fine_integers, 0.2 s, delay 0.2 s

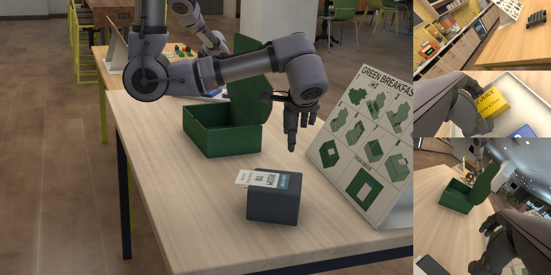R 325 -133 943, 2 17 -98, 8 98 17, 62, tips 15 8 125, 24 85 126, 5 85 126, -11 40 66, -27 37 59. L 37 754 824, 0 0 -100, 93 -36 0, 42, tips 15 -17 124, 23 -75 125, 5 -74 125, -12 -42 56, -28 -40 51. Base. Camera 166 -1214 1345, -3 94 -35, 100 4 1
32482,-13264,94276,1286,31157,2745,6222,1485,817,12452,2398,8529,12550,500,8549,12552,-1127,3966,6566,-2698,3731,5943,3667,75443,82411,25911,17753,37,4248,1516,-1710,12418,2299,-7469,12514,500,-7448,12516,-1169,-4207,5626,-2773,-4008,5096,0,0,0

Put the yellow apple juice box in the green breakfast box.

32469,-13239,94274,1286,31161,2748,6239,1549,825,12463,2381,8547,12550,500,8538,12566,-1145,3964,6576,-2722,3726,5952,3651,75700,88088,25920,17752,33,2750,1611,-2988,12218,2255,-6884,12427,500,-6711,12320,-1157,-4199,5626,-2740,-3969,5076,-9,15,3
